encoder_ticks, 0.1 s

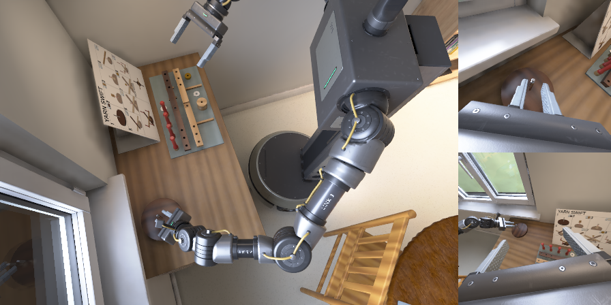R joints 115 22 -87 115 -56 -17 -39, 557 26 518, 58 58 -57, 71 -71 0, 110. L joints 42 54 -45 70 -41 2 -126, 662 450 126, 64 -38 -66, -50 -86 0, 28. Torso joints 794. Base. Camera 434 588 1142, -1 -37 -93, -100 -3 2
3360,2300,1056,3354,1407,1857,1606,110,2528,2663,1531,2839,1579,2066,615,28,794,0,0,2048

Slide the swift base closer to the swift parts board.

3360,2300,1056,3352,1407,1857,1605,110,2533,2638,1519,2797,1593,2072,596,28,794,0,0,2048
